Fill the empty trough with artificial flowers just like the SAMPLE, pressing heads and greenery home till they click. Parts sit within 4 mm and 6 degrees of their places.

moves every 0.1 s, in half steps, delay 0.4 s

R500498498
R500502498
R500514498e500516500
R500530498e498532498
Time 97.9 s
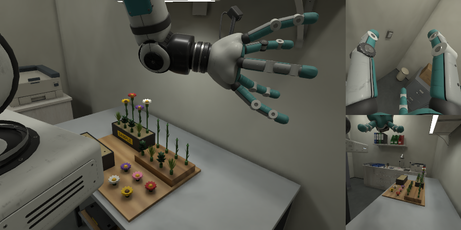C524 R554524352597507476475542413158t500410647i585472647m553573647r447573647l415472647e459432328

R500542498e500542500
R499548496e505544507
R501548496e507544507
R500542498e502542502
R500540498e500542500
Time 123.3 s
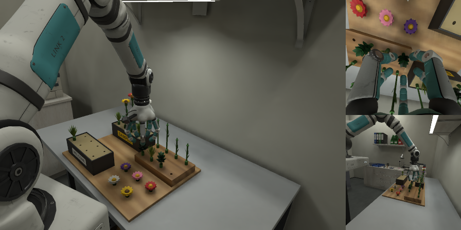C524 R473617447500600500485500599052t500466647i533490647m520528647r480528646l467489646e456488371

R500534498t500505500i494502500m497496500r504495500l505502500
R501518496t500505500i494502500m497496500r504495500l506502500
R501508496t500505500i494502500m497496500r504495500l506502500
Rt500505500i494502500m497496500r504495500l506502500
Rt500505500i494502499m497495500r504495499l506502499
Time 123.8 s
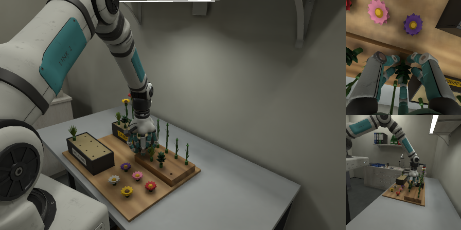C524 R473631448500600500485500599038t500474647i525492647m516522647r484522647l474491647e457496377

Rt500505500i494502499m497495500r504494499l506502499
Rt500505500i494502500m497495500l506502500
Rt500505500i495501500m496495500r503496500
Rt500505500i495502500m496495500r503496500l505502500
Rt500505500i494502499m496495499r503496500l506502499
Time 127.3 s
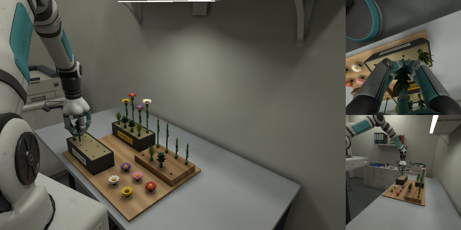C524 R408614450500600499546501589006t500489647i509497647m506508646r494509646l488497647e426488372

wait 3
R500504498
R500512500
R500516500
R500514498
R501512496
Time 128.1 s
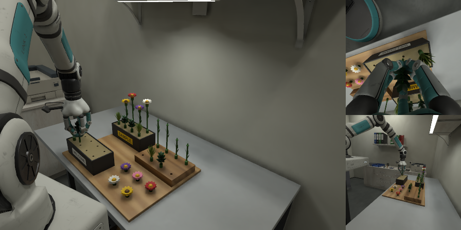C524 R408615450500600500546500589006t500488647i510497647m506508646r493509646l488497647e426488372

R501512496
R501508496r516476479l530506477
hold
hold
R500512498
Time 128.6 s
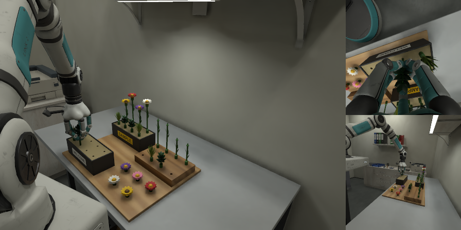C524 R408619450500600500546500589006t500488647i510497647m506508646r493509646l488497647e425490374

R500526498
R501530496
R503522496
R503520496
R503524494
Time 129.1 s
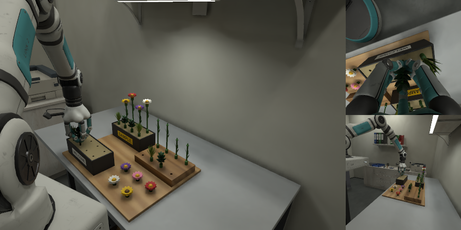C524 R408622450500600500546500589006t500488647i510497647m506508646r493509646l488496647e425492375

R503526494i471509476m483477478r518477478l529509477
R503528494
hold
R505528495
hold
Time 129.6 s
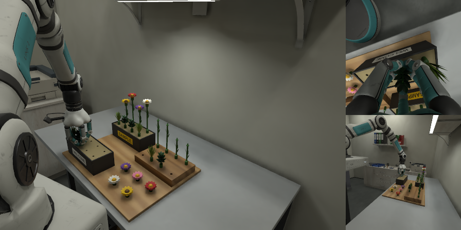C524 R408625450500600501546499589006t500488647i510497647m506508646r493509646l488496647e425494377

hold
R505516497
R504504499
R504498499
R504492499
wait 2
Rt500511493i484505490m491487490r509487490l516505490
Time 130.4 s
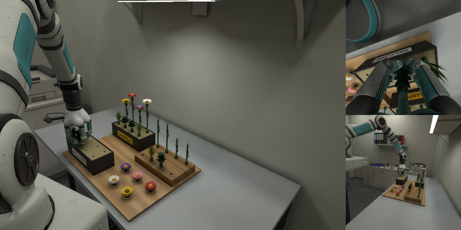C524 R408625450500600500546500589006t500488647i510497646m506508646r494509646l488497646e424494376

R502496498t500501500i499500500m499500500r500499500l501500500
Rt500499500i501500500m500501500r500501500l499500500
Rr500501500
Rt500500499i500500499m500500499r500500499l500500499
Rt500500499i500500499m500500499r500501499l500500499
Rt500496499i504499499m503504499r497504499l496499499
R502496498t500492499i509497499m506508499r495507500l491497499
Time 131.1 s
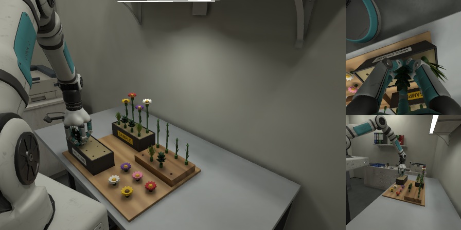C524 R408625450500600500546500589009t500486648i512497648m507510647r493510647l487496647e425494376

Rt500488499i513496499m507510500r494509501l489496500
Rt500493500i509497500m505507501r495506501l493497501
Ri504498501
hold
R500494498t500498500i502499500m502503500r498503500l498499500
R500482498t500495500i505498500m504505500r496505500l495498500
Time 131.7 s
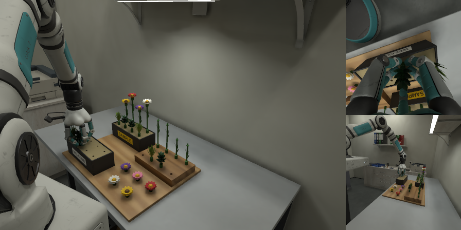C524 R408625450500600500546500589025t500478646i519494646m511516646r489516646l480494646e425494376

R501464496t500491500i508497500m506508500r495508500l492497500
R501442496i508498500r495507500l492498500
R503428496
R507436495
R515452495l499500500
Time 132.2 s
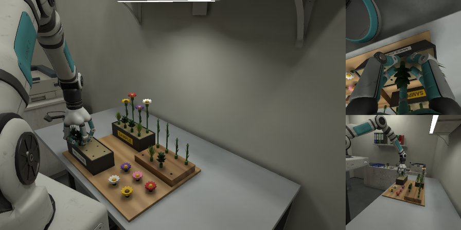C524 R408623451500600500546500589037t500473646i525492646m515521646r485521646l475492647e425493375

R541466487
R569472480
R588478475
R596486472
R599492471
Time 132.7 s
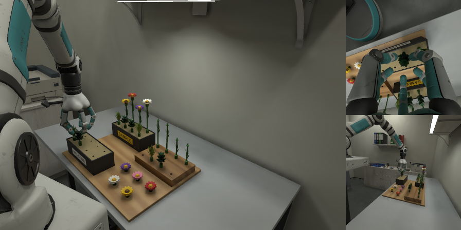C524 R410608450500600500546500589052t500466647i533490646m520527647r480528647l467490647e427485369

R599496471
R599498471
R598502473
R598504473
R599506471
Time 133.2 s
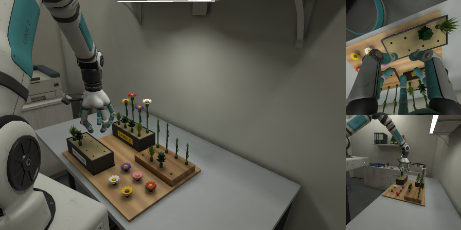C524 R433604444499600500546500589052t500466647i533490646m520528647r480528647l467490647e437478363

R599508471
R597510470
R597514470
R594518472
R588524475
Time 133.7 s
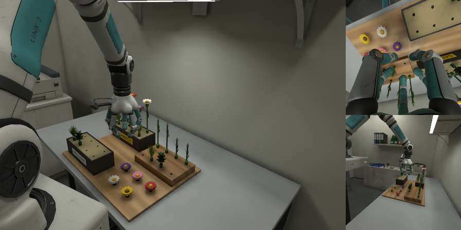C524 R460605437499600500546500589052t500466647i533490646m520528647r480528647l467490647e449476360

R575528479
R549530484
R524528492
R509520495
R503510496
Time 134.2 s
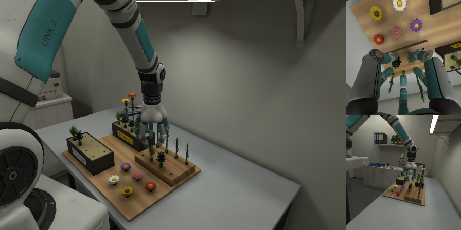C524 R486610430499600500546500589052t500466647i533490646m520528647r480528647l467490647e460478359

R500504498
hold
R500498498
hold
R500502498t500502500i499500500m499498500r501499500l502500500
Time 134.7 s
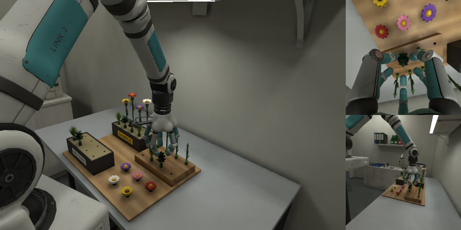C524 R493616428500600500546500589052t500466647i533490646m520528647r480528647l467490647e465481362

R500518498t500505500i495501500m497496500r503496500l505501500
R502538498
R502554500t500505500m497496500r503496500l505502500
R500558498t500505500i495502500m497496500r503496500l505502500
R501548496t500505500m497496500r503496500l505502500
R501534496t500505500i495502500m497496500r503496500l505502500
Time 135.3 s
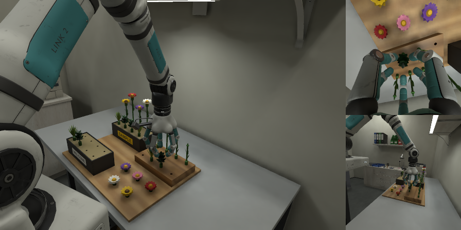C524 R493618428500600500546500589049t500468647i532490646m519526647r480527647l469490647e465482363

R500520498t500505500i495502500m497496500r503496500l505502500
R500508498t500505500i495501500m497496500r503496500l505502500
Rt500505500i495501500m497496500r503496500l505502500
Rt500505500i495502500m497495500r503496500l506502500
Rt500505500i495502500m497495500r503496500l506501500
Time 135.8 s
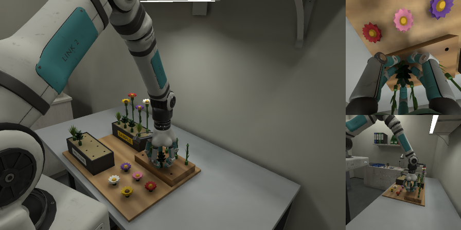C524 R493632428500600500546500589035t500475647i525492647m515521647r485521647l476492647e468490369

Rt500505500i495502500m496495500r503496500l506502500
Rt500505500i495502500m496495500r503495500l506502500
Rt500505500i495502500m496495500r503495500l506502500
Rt500505500i494502500m496495500r504495500l506502500
Rt500500499i494502500m499499499r504495500l502500499
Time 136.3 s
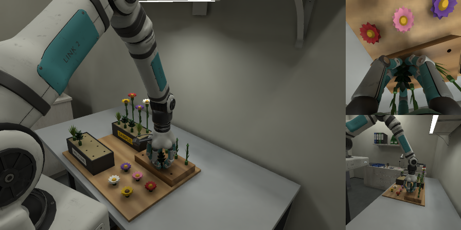C524 R493633428500600500546500589020t500483647i518494647m511515647r489516647l483495647e468491370

R500500498i498500499r504495499
Rt500510495i488504493m491488492r507490493l514505492
Rt500518490i478507484m485479484r513482484l525509483
Rt500524485i470510476m481474476r518476476l532511475
R500496498t500522486l531510476
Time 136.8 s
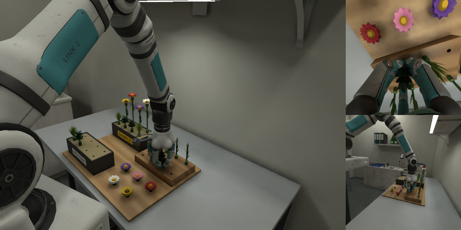C524 R493633428500600500546500589010t500487648i513496648m508511649r492511648l488496649e468491370

R500482498r517477478
R500464498t500520487i472509478m482475477r516478479l531508476
R501454496
R499452494
R490450486
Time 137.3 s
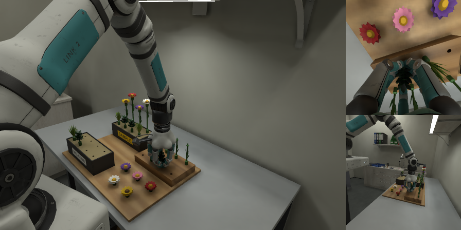C524 R493633428500600500546500589005t500490646i511497646m506509647r494508646l490497647e468491370

R473446479
R448442483
R428442491
R413448501
R407456508
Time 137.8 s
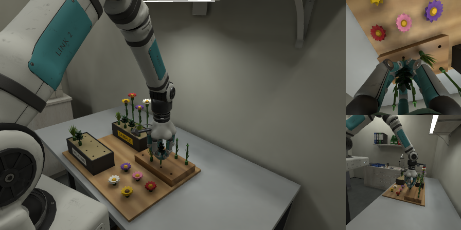C524 R492622427500600500546500589004t500490646i511497646m506509647r494508646l490497647e465483364

R404466516
R404472518
R403476522
R401482521
R400488523m483474478
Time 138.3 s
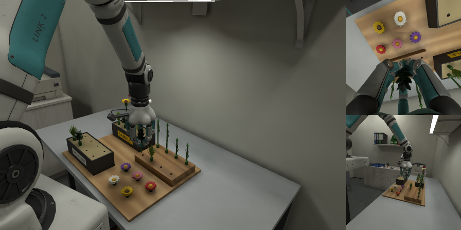C524 R472608426500600500546499589004t500490646i511497646m506509647r494508646l490497647e453473356

R402494525
R402504527
R406514526
R417526522
R434536519
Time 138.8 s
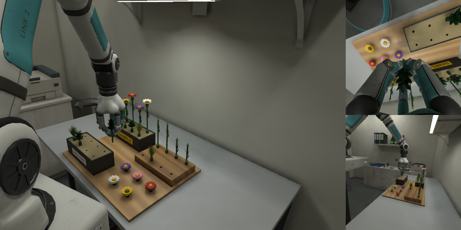C524 R444602432501600500546500589004t500490646i511497646m506509647r494508646l490497647e442472356

R461540512
R485536503
R496524497
R501512496
hold
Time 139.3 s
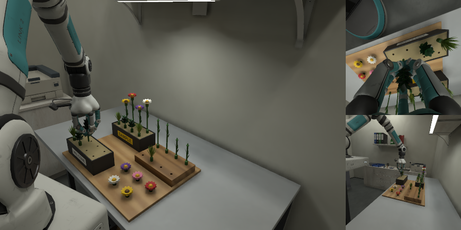C524 R420608439500600500546500589004t500490646i511497646m506509647r494508646l490497647e432478363

R502500498
hold
R500498498
hold
hold
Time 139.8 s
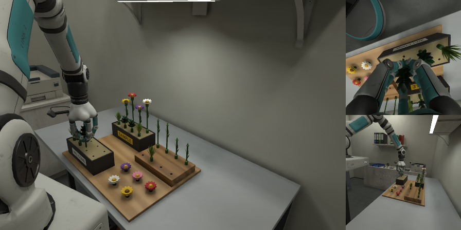C524 R418615440500600500546500589006t500490647i511497647m507509647r494509646l490497647e430482367

hold
R500506498i471509477m483473477r517476478
R498514498
R498516498
R500514498
R502512498
R502512498
